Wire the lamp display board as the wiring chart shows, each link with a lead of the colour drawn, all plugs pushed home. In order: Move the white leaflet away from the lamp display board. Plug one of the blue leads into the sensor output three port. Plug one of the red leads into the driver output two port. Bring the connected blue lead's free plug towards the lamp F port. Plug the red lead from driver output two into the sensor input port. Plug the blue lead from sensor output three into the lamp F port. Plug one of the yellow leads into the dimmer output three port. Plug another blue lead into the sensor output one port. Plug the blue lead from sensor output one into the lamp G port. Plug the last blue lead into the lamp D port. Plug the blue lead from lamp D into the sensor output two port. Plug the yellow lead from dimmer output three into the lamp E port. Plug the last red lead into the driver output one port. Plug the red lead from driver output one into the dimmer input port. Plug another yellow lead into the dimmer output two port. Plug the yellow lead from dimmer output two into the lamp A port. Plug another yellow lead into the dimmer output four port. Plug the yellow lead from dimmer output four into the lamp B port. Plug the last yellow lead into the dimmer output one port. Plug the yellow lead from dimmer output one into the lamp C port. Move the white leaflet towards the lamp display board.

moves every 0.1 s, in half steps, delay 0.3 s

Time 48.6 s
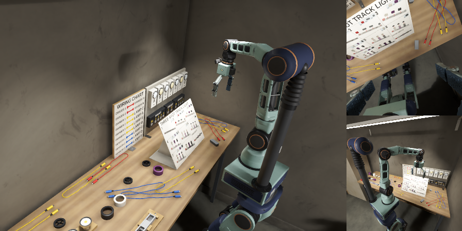C528 R586656612500600500567500574138e618579530

hold
R500494500
R500480500e500482500
R500466500e500464500
R500460500e500456500
R500464500e500458500
R500476500e500472500
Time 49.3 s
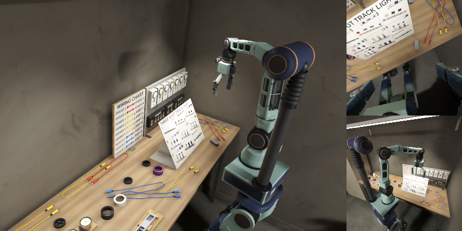C528 R586652612500600500567500574138e618578529

hold
hold
hold
hold
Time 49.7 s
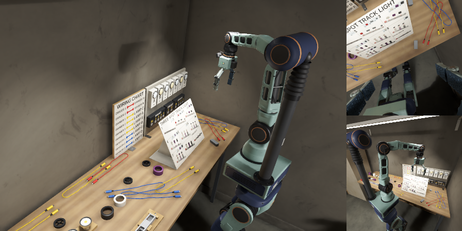C528 R587646612500600500567500574138e618570530

hold
B507496500
B520489500
B533481500
B540478500
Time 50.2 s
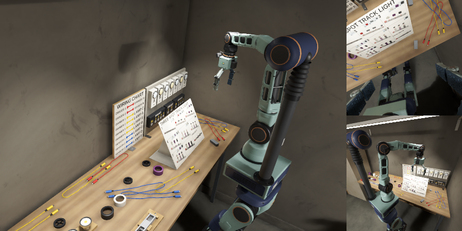C528 R587646612500600500567500574138e618570530

B540478500
B530483500
B516491500
hold
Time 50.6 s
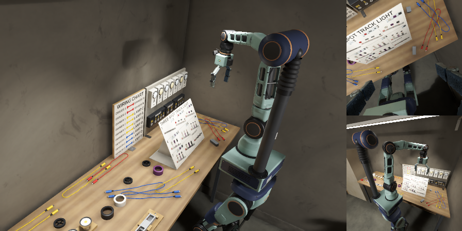C528 R581646627500600500567500574138e612570547

hold
hold
hold
hold
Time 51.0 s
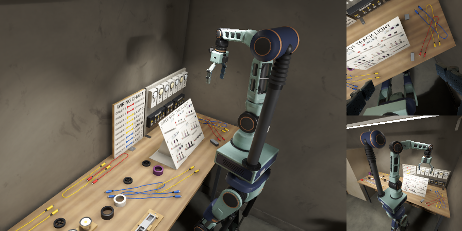C528 R579646634500600500567500574138e610570552

hold
R484510497503510496460
R466520498505522493460
R448528494506530489460
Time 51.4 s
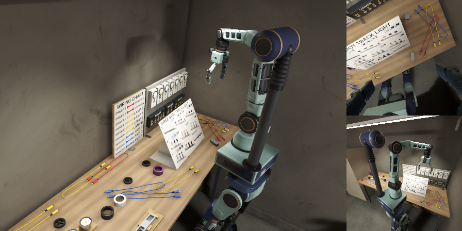C528 R579646634500600500567500574138e610570552

R440534495509538487460
R430540493509544485460
R426542492509546485460
R424544492509546483467
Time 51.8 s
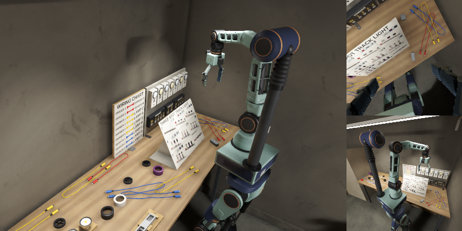C528 R571651633506600503579493561111e605570554

R425544490507546483500
R425544490505548483500
R424544492503548484500
R424544492501548484500
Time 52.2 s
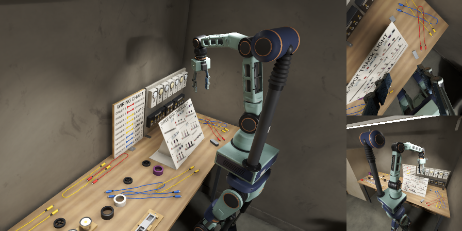C528 R557659632518598506592481534060e594573558

R426542492499548484500
R427542490499546484500
R427544490497546483500
R434540492497542485500
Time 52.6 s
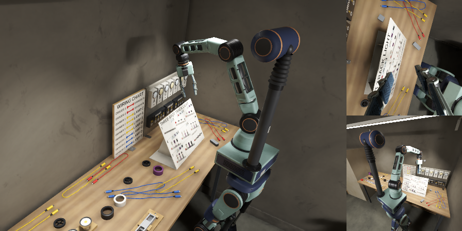C528 R540668630533595498595467498056e573583565

R444534493496536487500
R460524494496526491500
R472516497497520495500
R484508499
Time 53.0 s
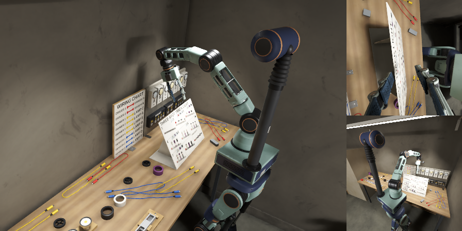C528 R523678627542589482582454466056e551605577

hold
hold
R502500500500500500500
R502504500
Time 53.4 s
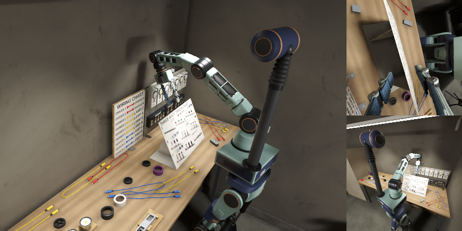C528 R517681627543587476576450457056e548612581

R511522496
R520542490
R525552484
R523552484
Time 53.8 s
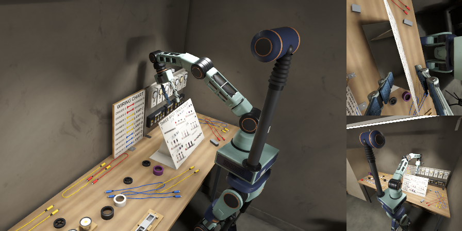C528 R518681627543587476576450457056e548611581

R521546488
R516534491
R509518496
R502506498
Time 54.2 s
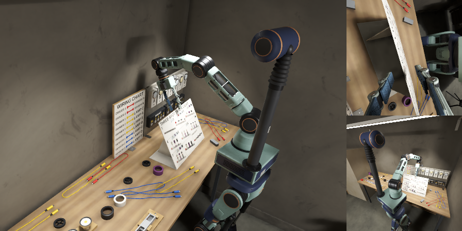C528 R522692624543587476576450457056e549608578

hold
R500500500500500500460
R500500500500500500460
R500500500500500500460
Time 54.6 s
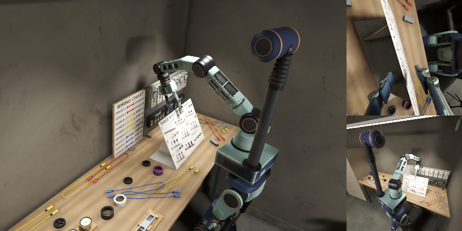C528 R525696623543587476576450457056e549608577

R500500500500500500460
R500500500500500500469
hold
hold
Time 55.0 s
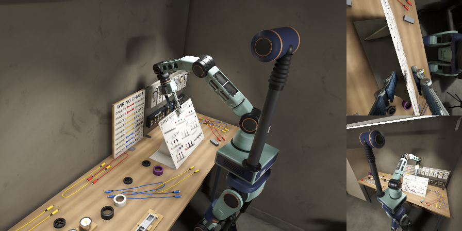C528 R525697623543587476576450457031e549608577

hold
R500496500
R500480498500502500500
R503460494500504500500
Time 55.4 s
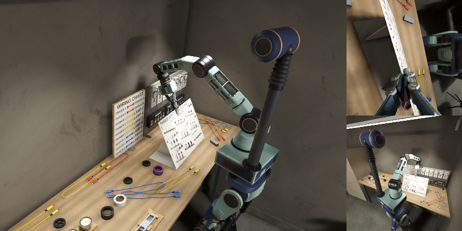C528 R525696623543587476576450458002e549608577

R513460476500512500500
R525472456500522498500
R543484445498530498500
R554494449498532498500
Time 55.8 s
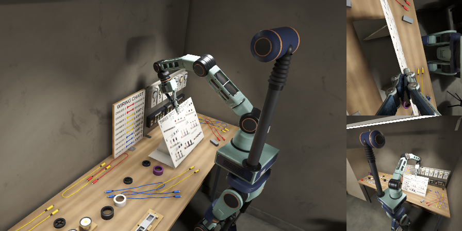C528 R525692622542587475575451456002e550605576

R558502460498530498500
R550508473498524498500
R529520485498514498500e503494494
R513530496498506498500
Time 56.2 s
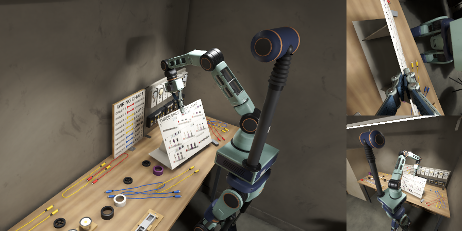C528 R535689611535587466563451440002e560593569

R500528500
R502522500500500498534
hold
hold
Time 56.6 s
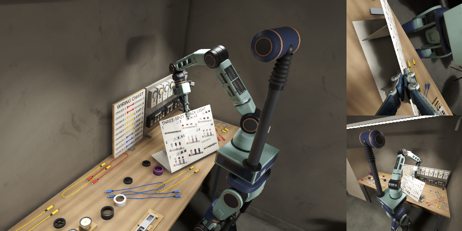C528 R540694608532587463557451434002e559593569

hold
hold
hold
R498498500
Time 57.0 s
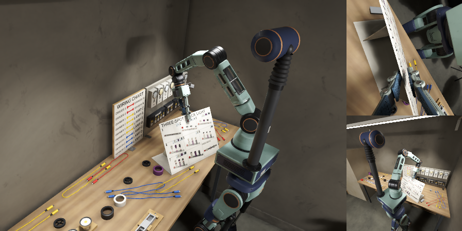C528 R540696608532587463557451434033e559593569

R493482507
R487464516
R481446523500500502500
R479436525504500503500
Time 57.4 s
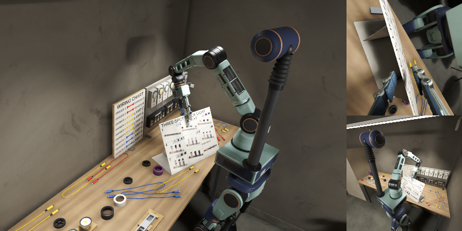C528 R540696608533587463557451434040e559593569

R482432521509500508500
R487438514514500513500
R493452507514500513500
R497468504511500508500
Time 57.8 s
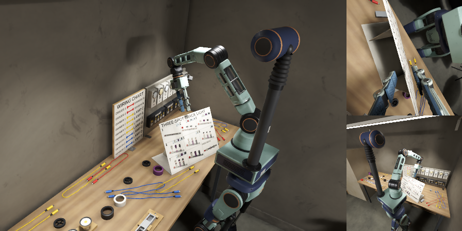C528 R536683613531588465558453433040e561592570

R497484504505500505500
hold
R500500500
hold
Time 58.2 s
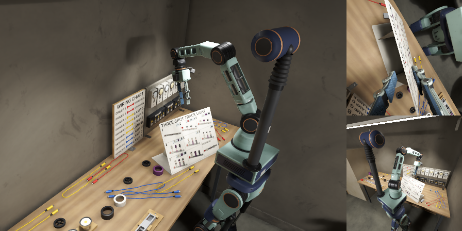C528 R535674615523594473561465429040e568585565

hold
hold
R505510515504490503485
R512522535507480505500
R519534550508470510500
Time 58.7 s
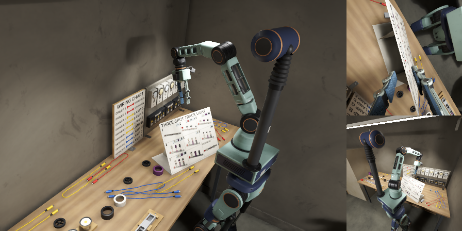C528 R535674615523594473561465429040e568585565

R521542561510462512500
R523546570512456514500
R525548572513456515500
R527548574515456515500
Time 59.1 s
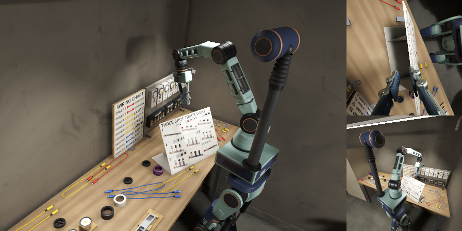C528 R538680625522596483577473442025e569585567

R526548576513454515500
R526548578512452514500
R526552578512452512500
R528552579510450510500
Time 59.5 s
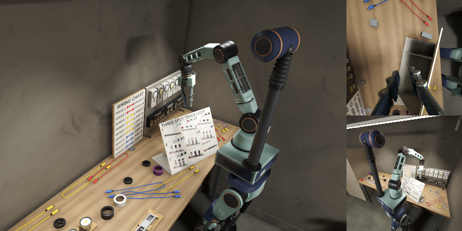C528 R543690639515599497593484466025e571585570

R528552579507450507500
R527552581507452507500
R527552581507452507500
R527552581507450507500
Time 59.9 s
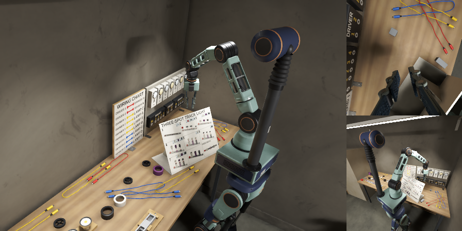C528 R549701656507599507600493502025e574587579

R525552580507450507500
R525552580510450510500
R524550576513454517500
R523546572516456521500
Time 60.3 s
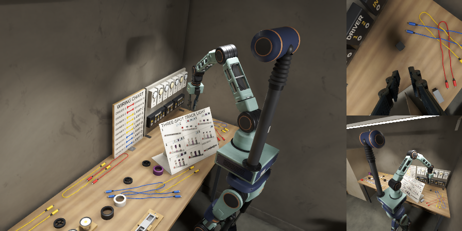C528 R555713673499599512593496537025e578594593

R521542569518460524500
R520540565517462526500
R520542565519460530500
R520540565519460530500
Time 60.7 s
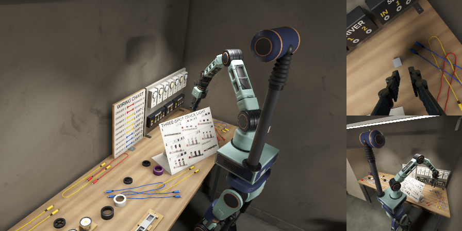C528 R561723689482597519575501566025e590601608

R520538565519462530500
R515532558517466526500
R515528550516472523500
R511520537511478518500
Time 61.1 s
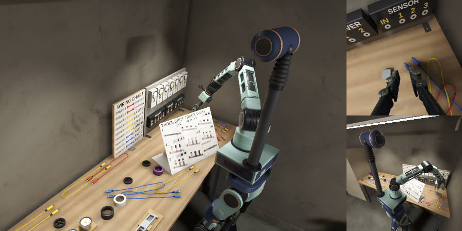C528 R566734705455587521548503588025e619619624

R510516524508484514500
R504508513
hold
hold
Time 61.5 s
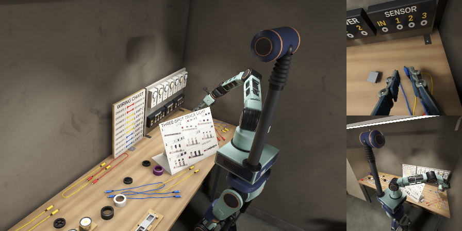C528 R569738713442579519533501594025e630633628

hold
R492524500500496500500
R484548501500494500500
R477560502500494500500
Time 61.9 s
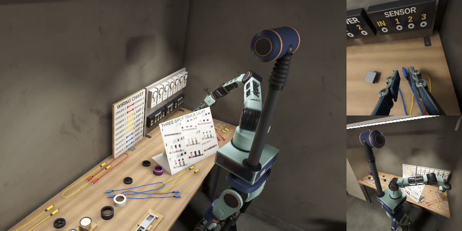C528 R569739714440578519531500595025e631637629

R479556504502494500500
R485548503
R491536502
R498522502
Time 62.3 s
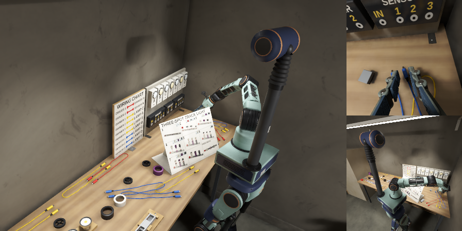C528 R565750714439578516526500597025e628649632

R500516500
R500514500
R500514500498500500490
R500514500498500498490
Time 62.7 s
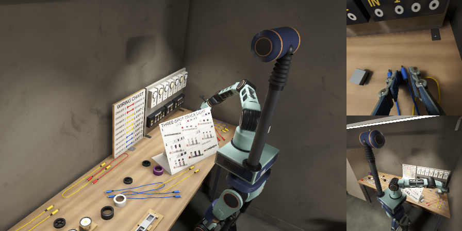C528 R564755714439577517526500597025e627653632

R500514500498500498490
R499514496498500500491
R501514496498500500492
R501512494498500498494
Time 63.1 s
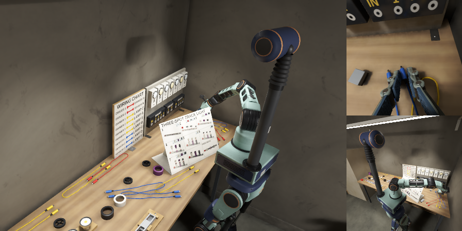C528 R564755715439577517526500597015e627653632

R501512494498500498494
R501512494498500500495
hold
hold
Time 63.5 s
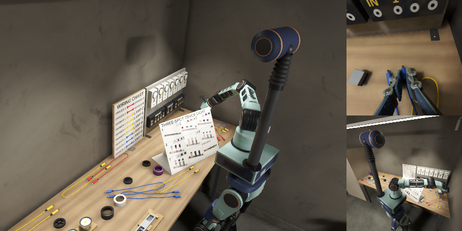C528 R564755715439577517526499597010e627653632

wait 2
R501502494
R501492494
R503478496498500498500
R504464499
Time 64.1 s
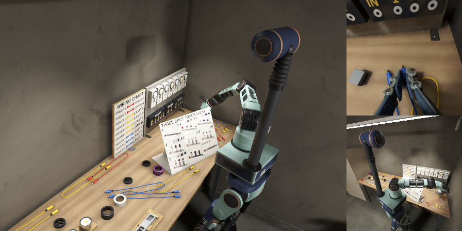C528 R564755715439577517526499596010e627654632

R507456497498502498500
R509450498498502498500
R509442498499502496500
R511434496499502496500
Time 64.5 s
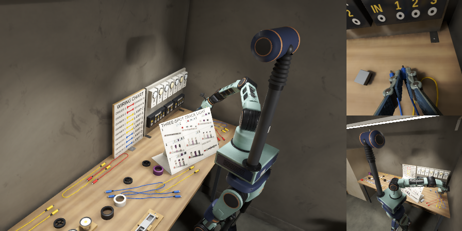C528 R565750714440578517527500596010e628649632

R513422496498504498500
R515416495498504500500
R515408495500506502500
R517398495502506502500
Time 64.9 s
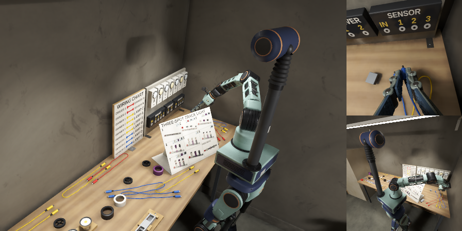C528 R567734713442580518530500596010e629633628

R518390493501506504500e509426463
R520382494500506508500e514430458
R522378492504506511500
R524378492506506513500
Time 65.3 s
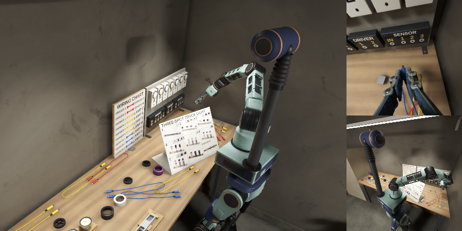C528 R570716712442579521534499594010e631622623

R522382492505506515500
R522380494505506515500
R522384494507506518500
R519388496508506520500
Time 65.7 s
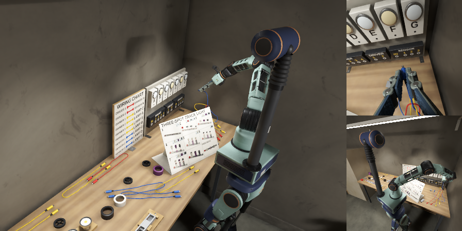C528 R575689710437573527539499592010e635607613

R517388495508504520500
R515390495508504520500
R515392497508504520500
R515392497510504520500
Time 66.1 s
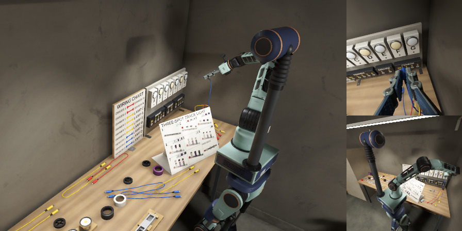C528 R580664709430562535544499590010e641597603

R513398496509504518500
R513400496507504516500
R511402498506502513500
R511406498504502511500
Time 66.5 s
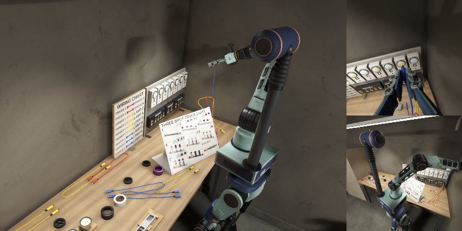C528 R583640708424550541547499588010e645592594

R509412498504502509500
R507420497504500509500
R506428499503500507500
R506438499
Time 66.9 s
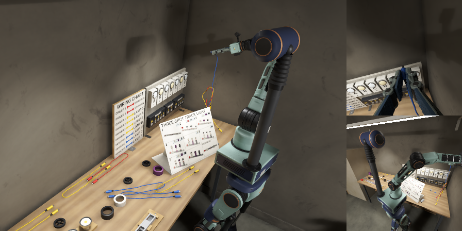C528 R585617707420540545549500587010e645587588

R504442499502502502500
R502448498
R504456499
R504462501
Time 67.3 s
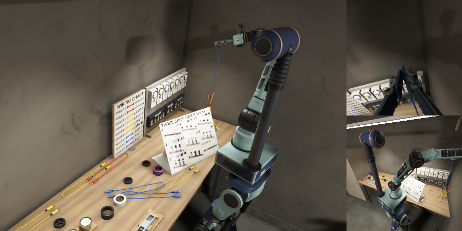C528 R587604707419538546549500587010e644586588

R502468500502500502500
R502476500
R502480498
R502486498
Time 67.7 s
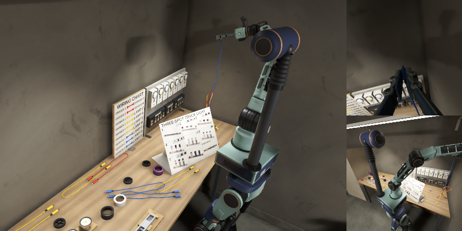C528 R587595706419537546550500587010e642586588

hold
hold
hold
hold
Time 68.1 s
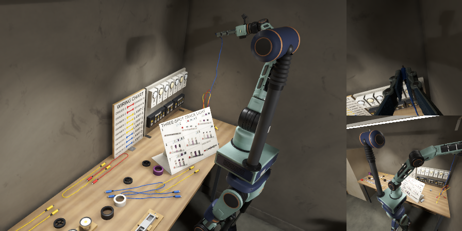C528 R588591706419536547550500587010e641586588

hold
hold
hold
hold
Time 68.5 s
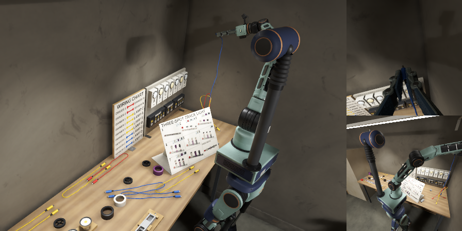C528 R588591706419536547550500587010e641586588

hold
hold
hold
hold
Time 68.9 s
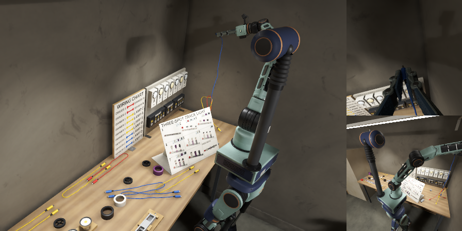C528 R588591706419536547550500587010e641586588

hold
hold
hold
hold
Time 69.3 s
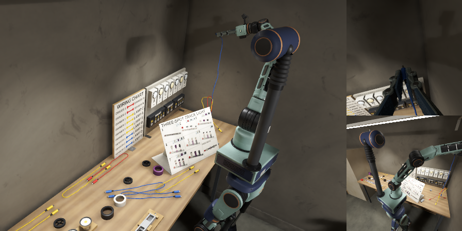C528 R588591706419536547550500587010e641586588

hold
hold
hold
hold
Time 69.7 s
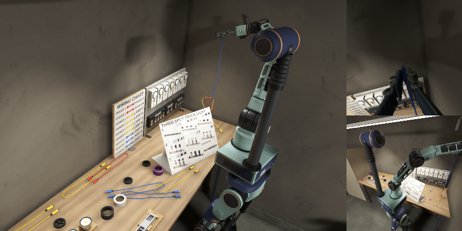C528 R588591706419536547550500587010e641586588

hold
hold
hold
hold
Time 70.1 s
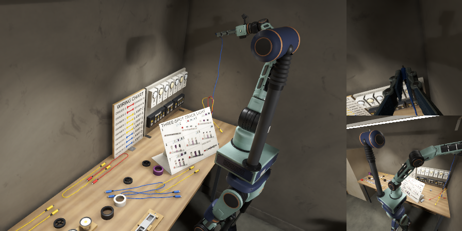C528 R588591706419536547550500587010e641586588

hold
hold
hold
hold
